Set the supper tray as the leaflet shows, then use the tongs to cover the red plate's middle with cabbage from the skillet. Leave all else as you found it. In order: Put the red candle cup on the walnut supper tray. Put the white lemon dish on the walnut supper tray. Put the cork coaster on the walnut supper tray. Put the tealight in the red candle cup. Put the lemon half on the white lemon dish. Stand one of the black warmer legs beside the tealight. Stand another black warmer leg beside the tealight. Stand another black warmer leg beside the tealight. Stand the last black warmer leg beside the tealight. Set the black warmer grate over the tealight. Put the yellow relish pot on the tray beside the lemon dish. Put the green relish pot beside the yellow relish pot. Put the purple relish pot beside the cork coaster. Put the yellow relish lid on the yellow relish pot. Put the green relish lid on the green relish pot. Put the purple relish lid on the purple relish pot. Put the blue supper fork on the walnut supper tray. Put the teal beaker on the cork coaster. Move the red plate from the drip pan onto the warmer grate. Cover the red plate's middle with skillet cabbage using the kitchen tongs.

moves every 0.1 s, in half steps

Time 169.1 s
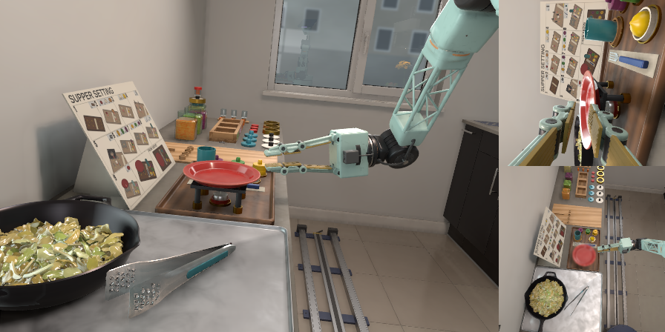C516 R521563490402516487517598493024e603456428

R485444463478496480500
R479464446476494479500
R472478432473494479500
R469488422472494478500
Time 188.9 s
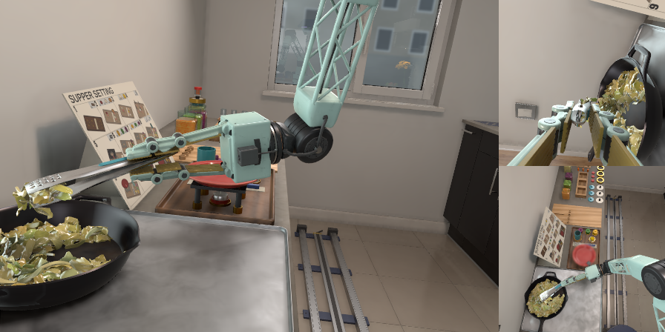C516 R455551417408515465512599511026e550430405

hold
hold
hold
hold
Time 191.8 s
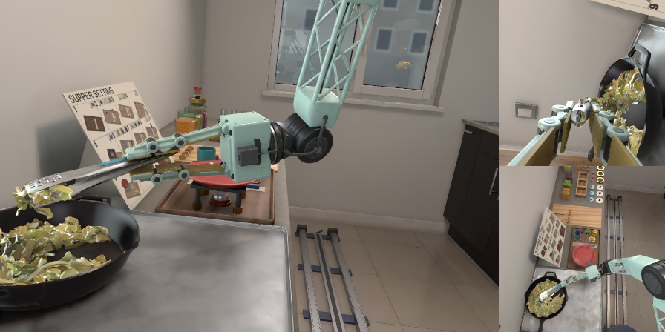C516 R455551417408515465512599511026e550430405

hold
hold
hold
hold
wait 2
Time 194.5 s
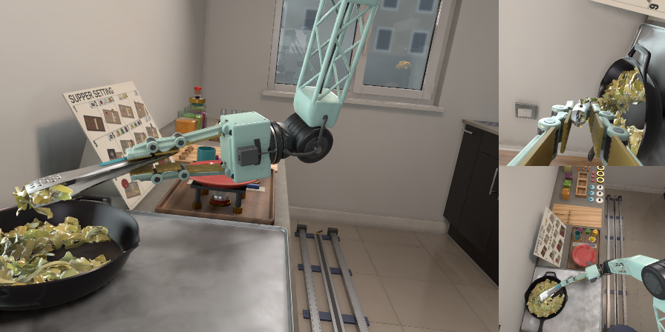C516 R455551417408515465512599511026e550430405

hold
hold
hold
hold
hold
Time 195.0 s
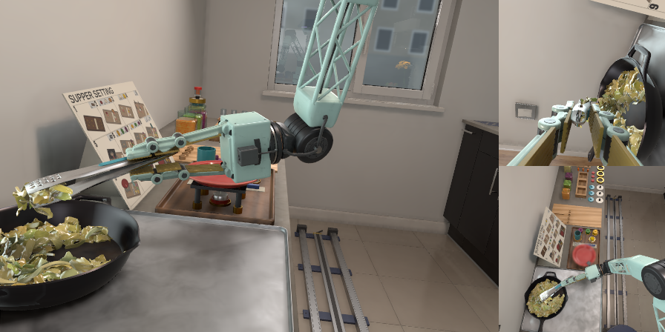C516 R455551417408515465512599511026e550430405

hold
hold
hold
hold
hold
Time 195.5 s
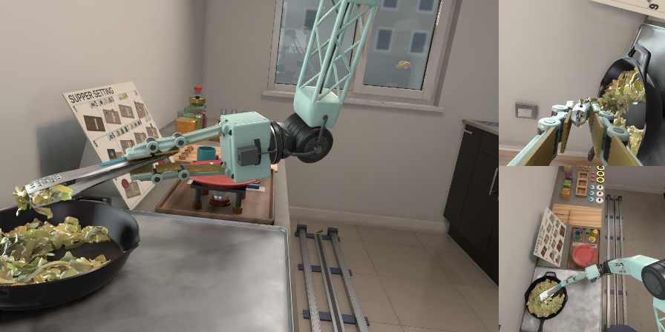C516 R455551417408515465512599511026e550430405

hold
hold
hold
hold
hold
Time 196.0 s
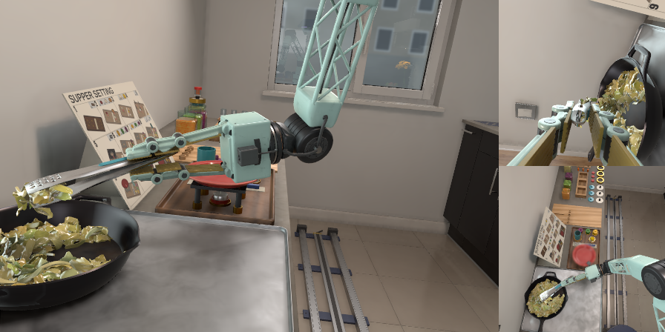C516 R455551417408515465512599511026e550430405

hold
R505498506
R511496515
R522492528501498503500
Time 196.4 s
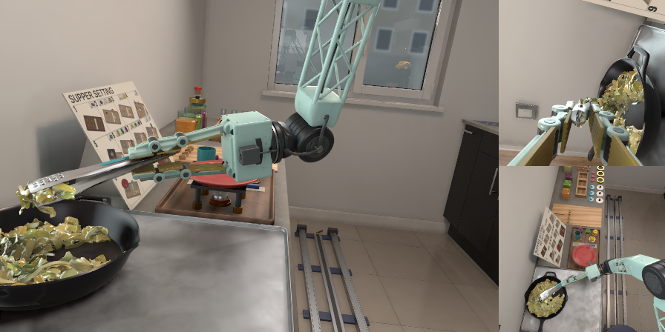C516 R456551419408515465512599511026e551430405

R530490540
R543486557501498503500
R553482568498498503500
R558484574498498503500
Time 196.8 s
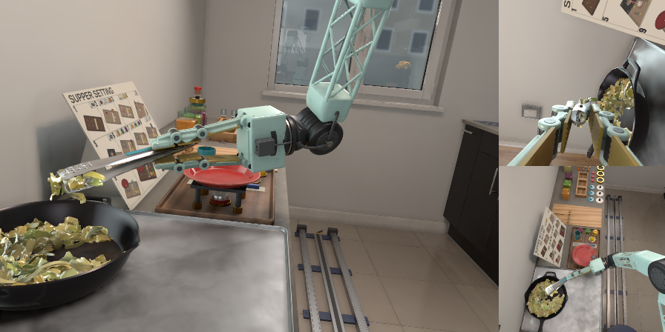C516 R464548430408514463510599511026e559432410

R559484577
R559484577501500503500
R560486575
R560492575
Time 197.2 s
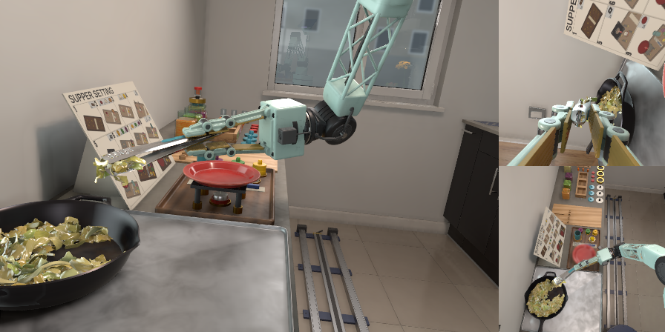C516 R477545447409513461509599511026e569436415

R563490575502502501500
R560492575
R560494575
R560498575
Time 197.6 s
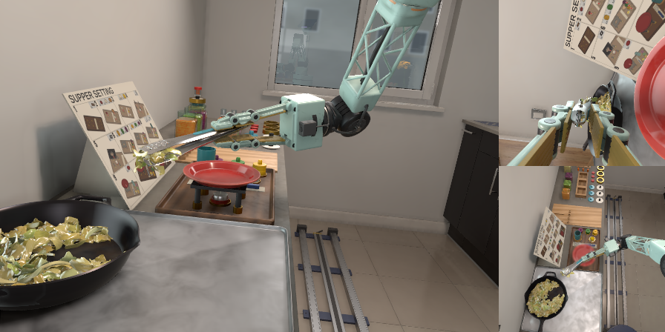C516 R490544463409514461510599512026e579442420

R563496575
R561496574500504500500
R560496575
R560496575502504501500
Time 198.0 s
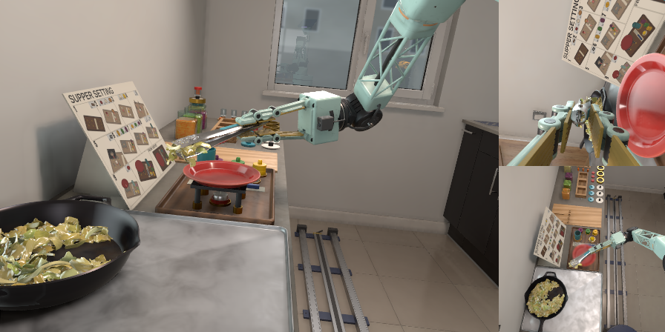C516 R503543479409515461511599512026e588451425

R560500575502504501500
R556502570502504501500
R551510564503504499500
R541514553506502495500
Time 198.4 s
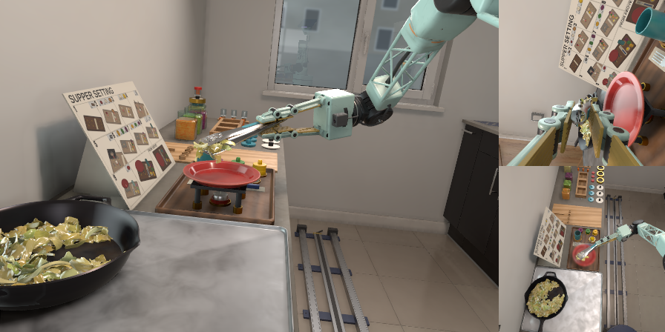C516 R516544494410517461513598514026e596462430

R533514544508504491500
R525516534508504491500
R520516528508504491500
R512514518506502495500
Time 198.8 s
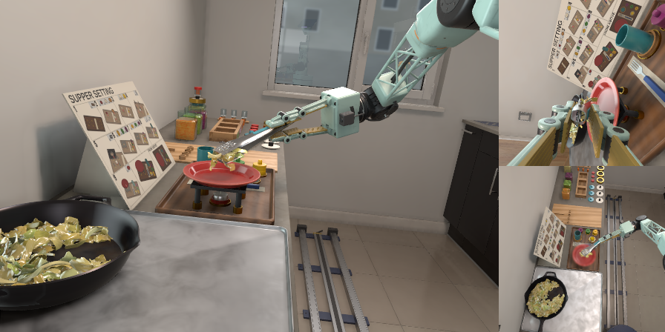C516 R522547502411526463520596520026e599466431

R506506512503502495506
hold
R502500501
hold
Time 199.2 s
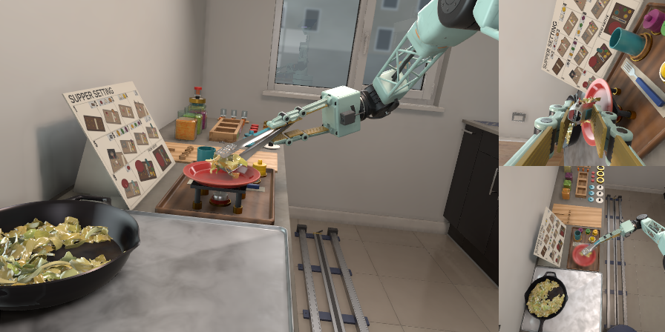C516 R523548504411529464523595521033e599466431

hold
hold
R498496499503500499500
R492484494507500493500
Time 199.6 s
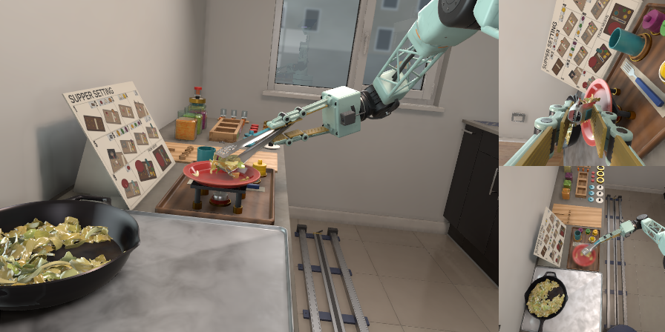C516 R523548504411529464523595522033e599465431

R485468487511500484500
R476454481517500475500
R472450478523498470500
R467448474526498467500
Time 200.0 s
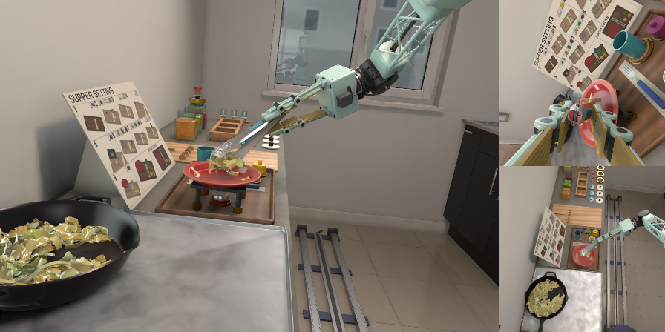C516 R519540500417546469536588533033e594445423

R465448473524500465500
R472440478523500467500
R479432485520498470500
R487440491516498477500
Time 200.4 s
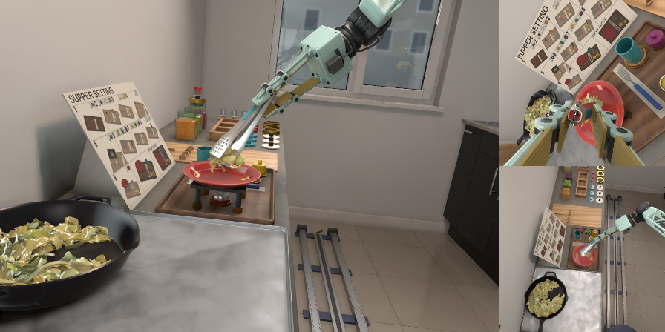C516 R513528496429567479554571546033e585420408

R490460493509498484500
R495482497503500492500
R497494501501500498500
hold
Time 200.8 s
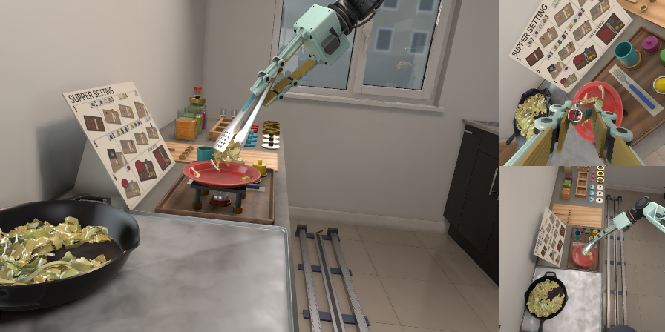C516 R511522495435574482559564549033e582414402

hold
hold
R500500500499500502500
R500500500
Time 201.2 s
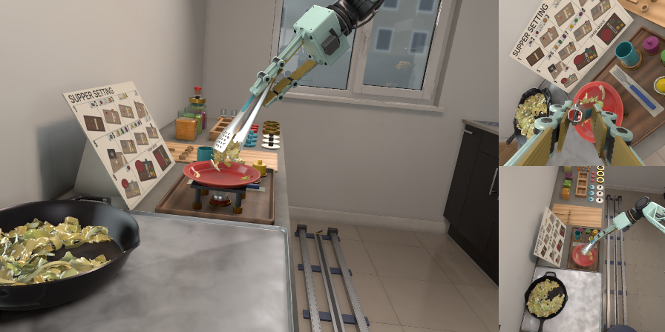C516 R511522495435573482558564549033e582414403

hold
hold
R493492495503500495500
R485486490507500490500
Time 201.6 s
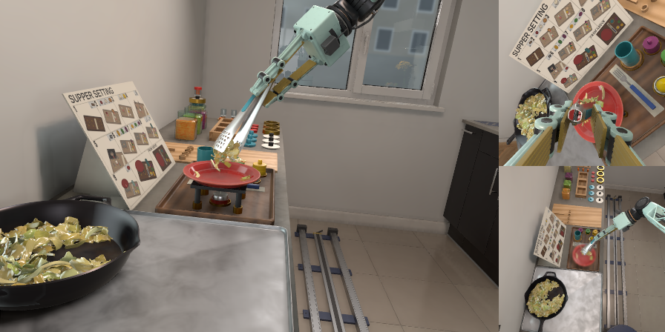C516 R511522495435574482559564550033e582414402

R472476481511498484500
R468474480515500479500
R470476480512500479500
R479480485510500485500
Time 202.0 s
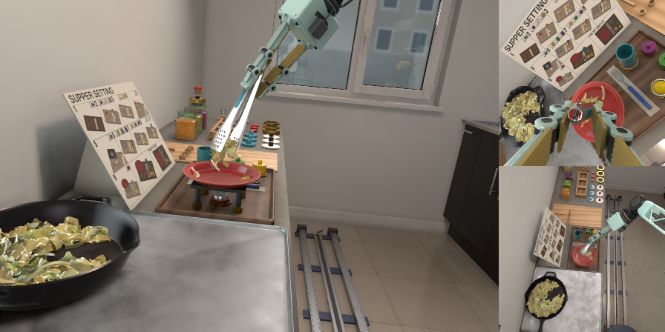C516 R505517490445583489566551555033e575404393

R491476496
R497468498501500498500
R503498499
R500530500
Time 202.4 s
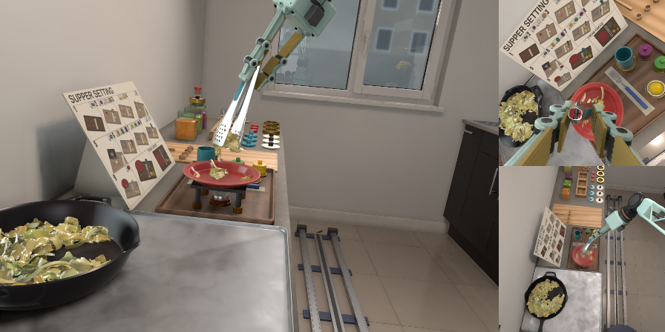C516 R504514490448585491568547556033e574401389

R499512502
R500474500
R501480498
R500516500
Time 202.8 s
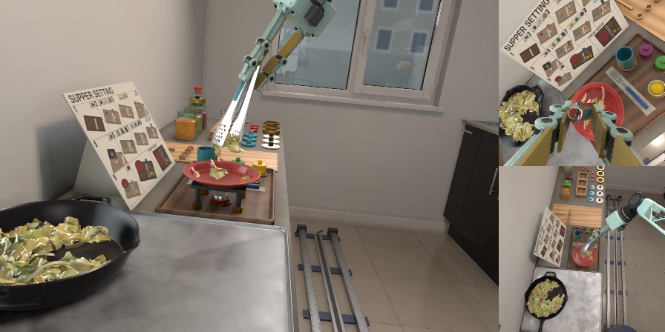C516 R504513489448585491568547556033e574401390

R499528502
hold
hold
hold
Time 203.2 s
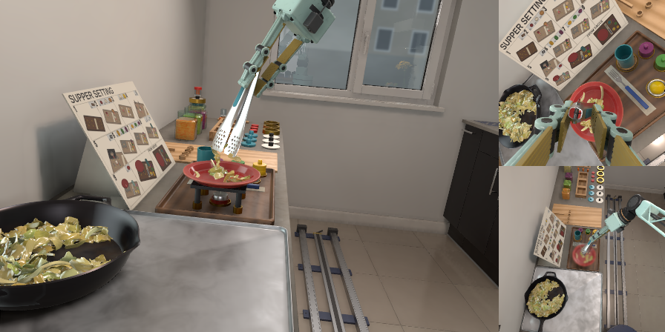C516 R503516490448585491568548556033e574402390

hold
hold
hold
hold
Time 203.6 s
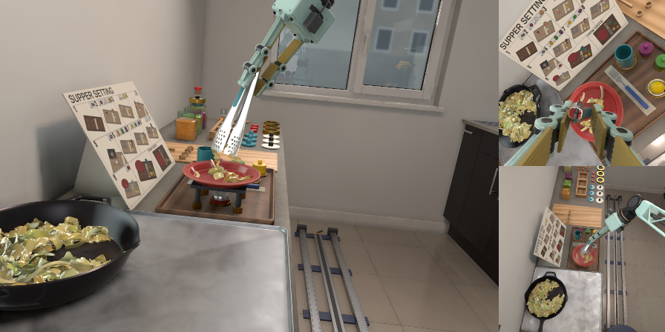C516 R503517490448585491568548556033e574402390

R505500493498506503494
R511502488496512509500
R516504480495520518500
R521508473492526522500
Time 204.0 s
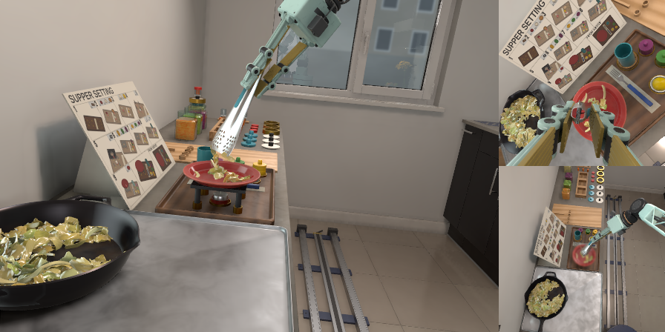C516 R505517487442581493569553549027e577399388

R523510467490530525500
R521512466490530525500
R521516463491530523500
R518518459490528522500
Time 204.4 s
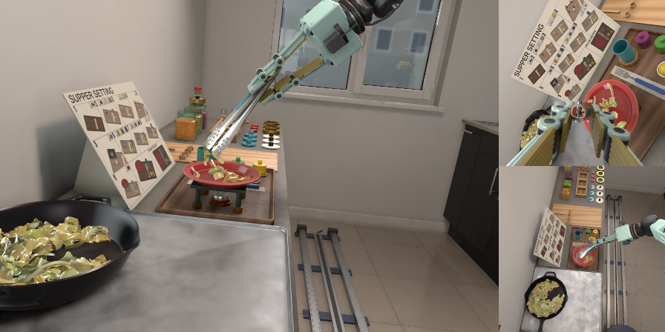C516 R509520480428569503567568530027e585393383

R515520457490528522500
R510522454490526522500
R491518445491514516500
R472514439494504508500
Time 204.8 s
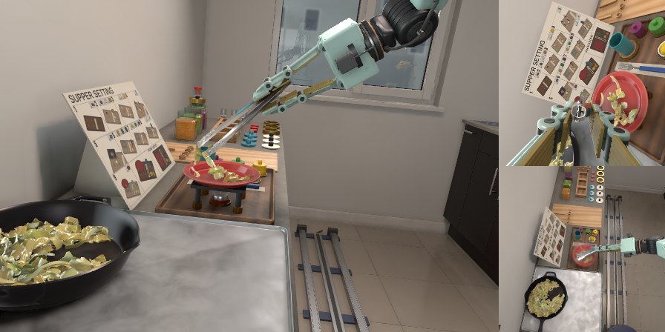C516 R511525470419557514559580514027e589389379

R456518430497498505500
R451522423498496506500
R452528421497496508500
R451528420497498508500
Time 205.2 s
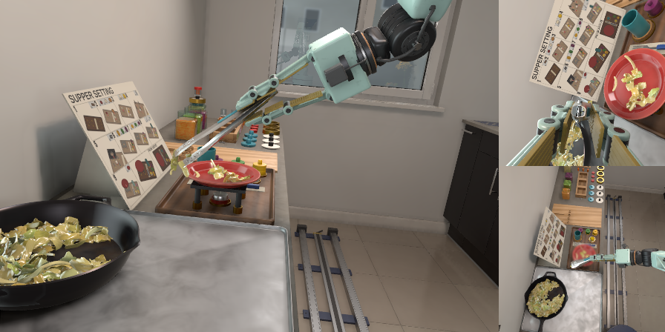C516 R501529454416553514555583513027e584388376

R452528421496498509500
R454528419496496509500
R452530421497496508500
R452530418497496508500
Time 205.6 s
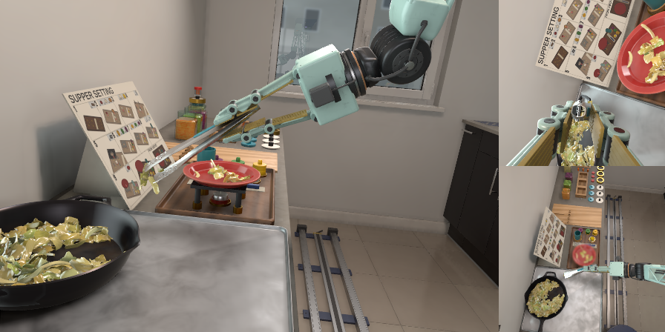C516 R492536437413548513550586512027e577389376

R452530418496498509500
R452530421496498509500
R451532420496496509500
R450538424497496508503
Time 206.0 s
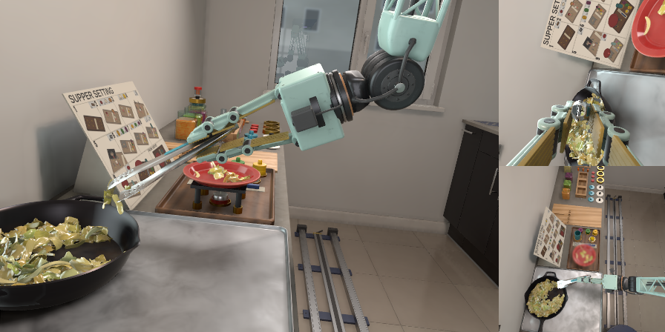C516 R481542420410543513544589511027e567393378

R443546439498498499500
R437548454501498491500
R442550472502496487500
R457548488501498488500
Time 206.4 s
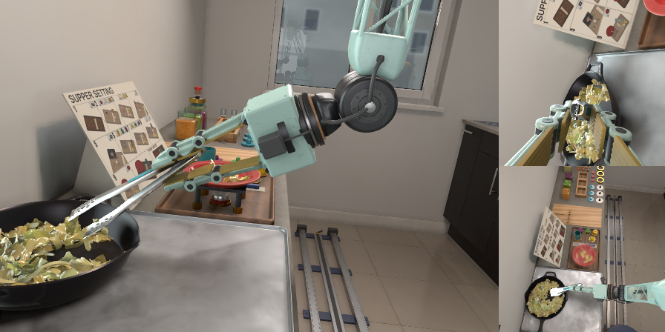C516 R469553410412546512548587512031e553398378

R478550497
R492552497499500502500
R494546501497500508500
R488534496498500513500
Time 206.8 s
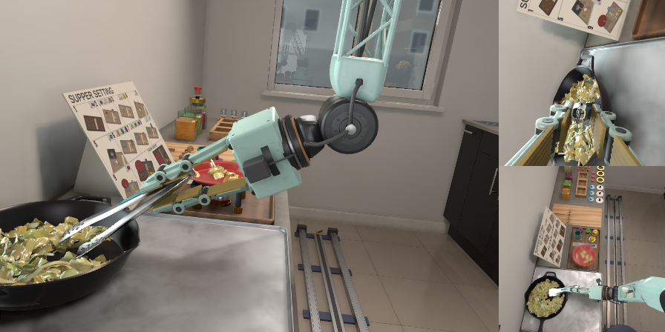C516 R465563409412547512548587511031e547407385

R476526496498500513500
R467520494498500513500
R461514493499500512500
R459512493499500509500
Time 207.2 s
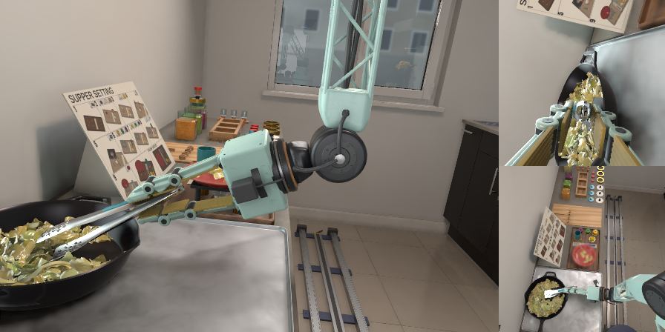C516 R459568408408539511540591510031e540417391

R454508493500500507500
R454506493498500506500
R452502491
R451500490
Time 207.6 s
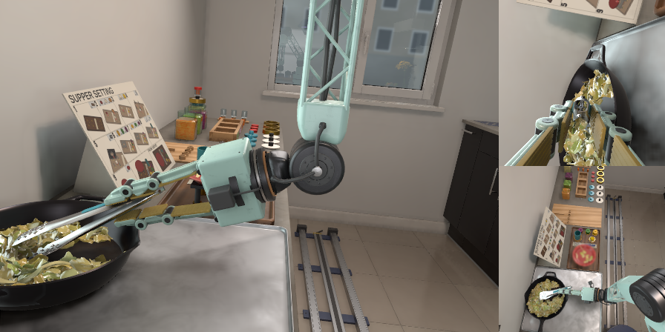C516 R449569406407535511536593509031e532421390

R450500492
R450500492
R459500493
R468500493
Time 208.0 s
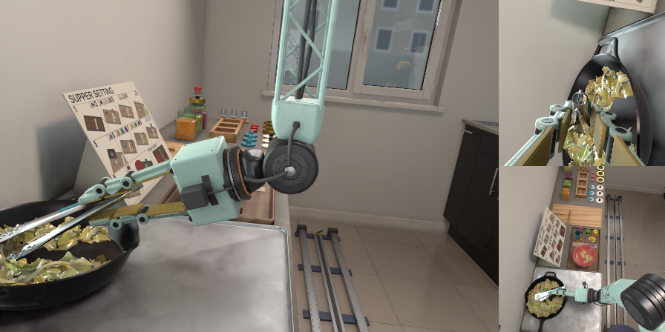C516 R439569405407535511536593509031e525422386

R482500497
hold
hold
R499500497500500500495
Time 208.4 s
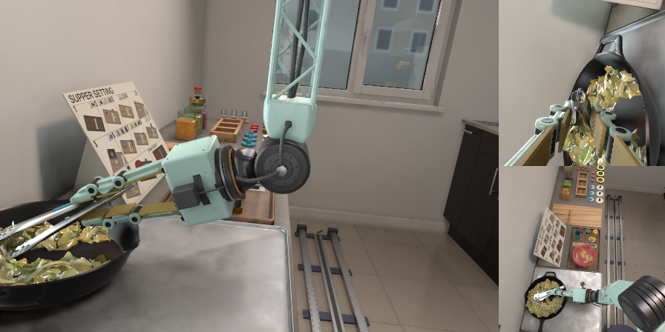C516 R437569404407535511536593509031e524422384

hold
hold
hold
hold
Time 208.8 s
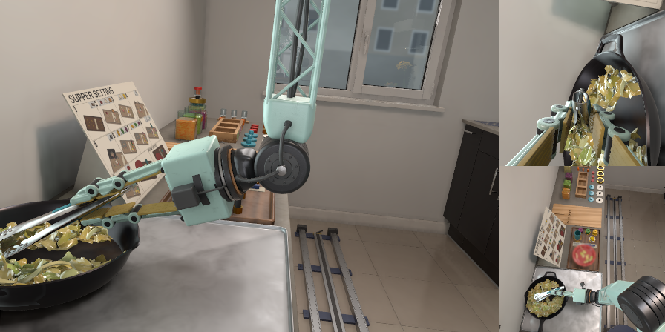C516 R437569404407535511536593509028e524421384

hold
R500502500500500500496
R500500500500500500509
hold
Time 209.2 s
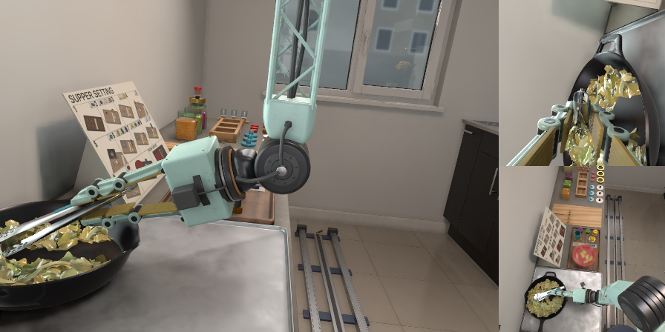C516 R437569404407535511536593509026e524421384

hold
hold
hold
hold
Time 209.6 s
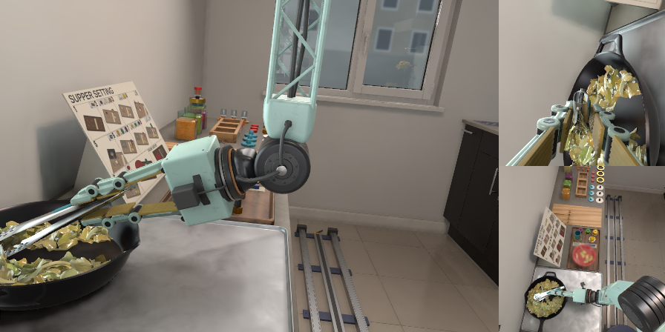C516 R437569404407535511536593509028e524421384

hold
hold
R498500499500500500496
hold
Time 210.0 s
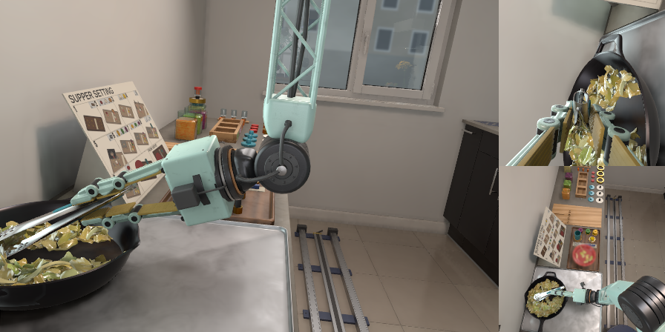C516 R437569404407535511536593509027e524421384

hold
R499500502
hold
R503498502499500504500
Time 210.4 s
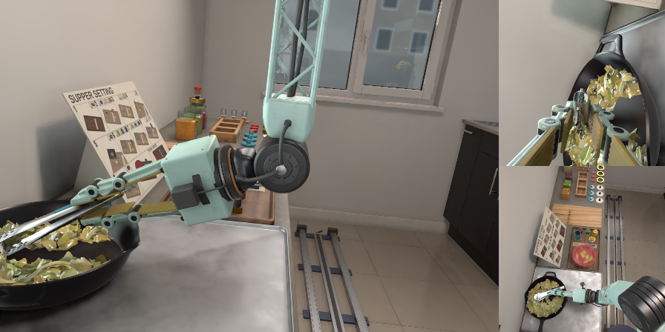C516 R437569404407536511537593509026e524421384

R509494501500500507500
R515490503498500513500
R520486502497500518500
R527480507497500518500
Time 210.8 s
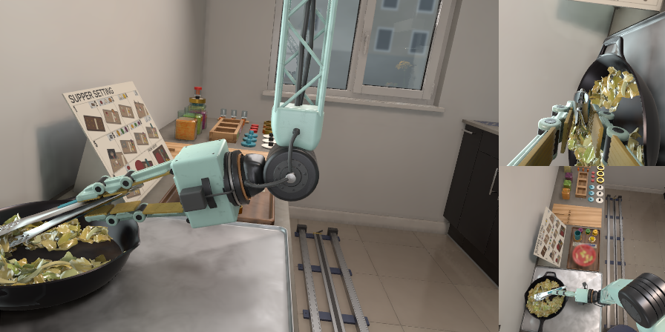C516 R440567404405529511530595508025e525425388

R534468507499498516500
R541462507498498513500
R545460509498500511500
R543458508498500511500
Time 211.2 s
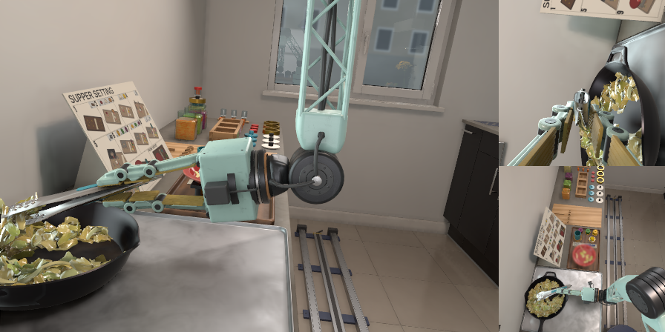C516 R449559406403520511521598507025e533424393

R543458508498498511500
R539466507499498509500
R527476504500500507500
R512488504499500504500
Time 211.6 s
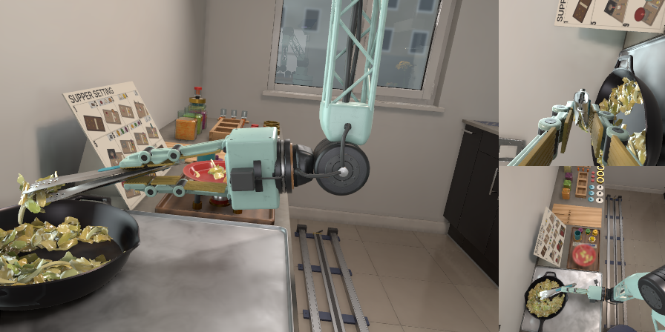C516 R456552407402515510516599506025e541421395

hold
hold
R500500500
hold
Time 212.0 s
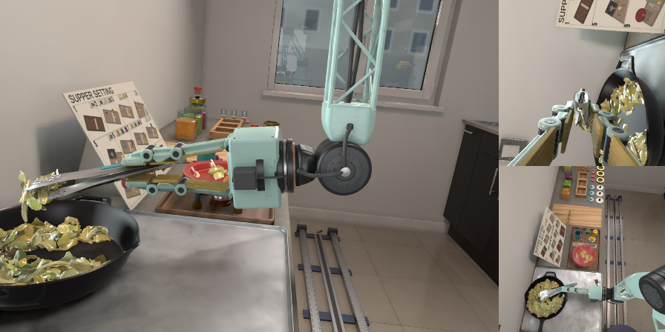C516 R457552408402515510515599506025e542421395

hold
hold
hold
hold
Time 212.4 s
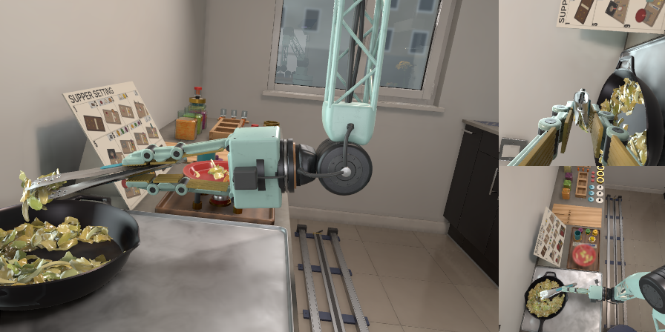C516 R457552408402514510515599506025e542421395

hold
hold
hold
hold
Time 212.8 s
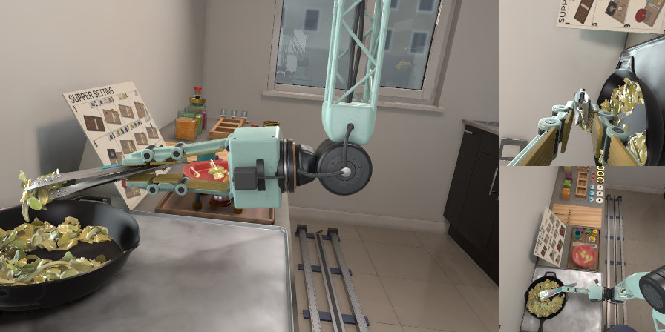C516 R457552408402514510515599506025e542421395

hold
hold
hold
hold
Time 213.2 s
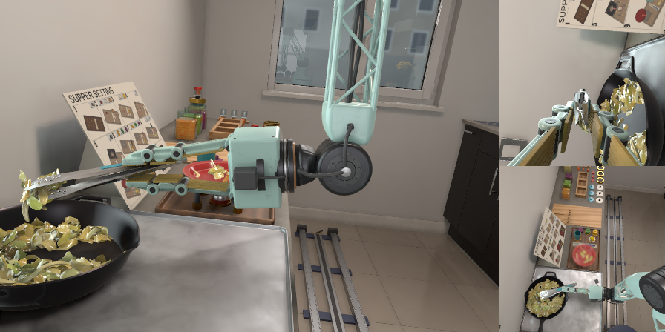C516 R457552408402515510515599506025e542421395

hold
hold
hold
hold
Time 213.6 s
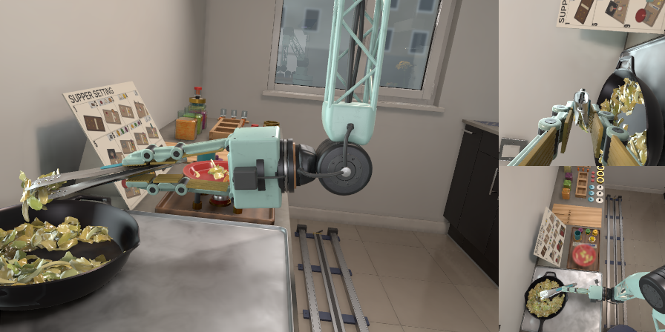C516 R457552408402515510515599506025e542421395

hold
hold
hold
hold
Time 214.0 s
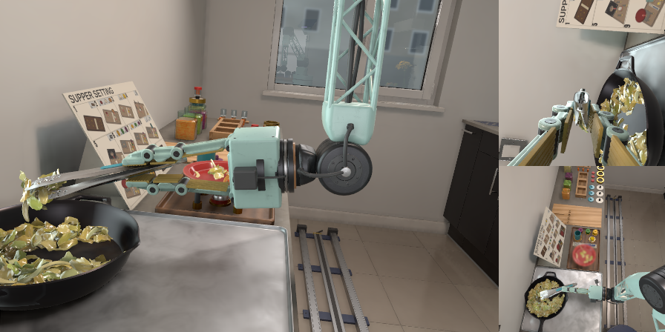C516 R457552408402515510515599506025e542421395

hold
hold
hold
hold
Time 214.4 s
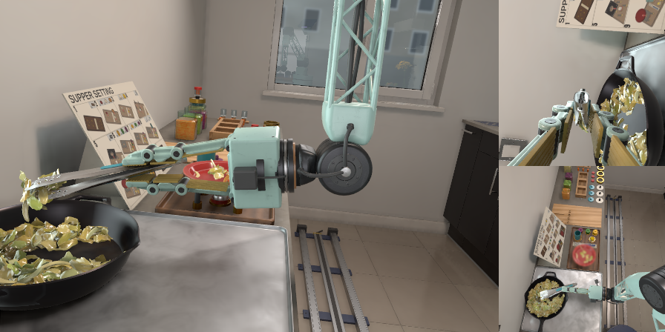C516 R457552408402515510515599506025e542421395

hold
hold
hold
hold
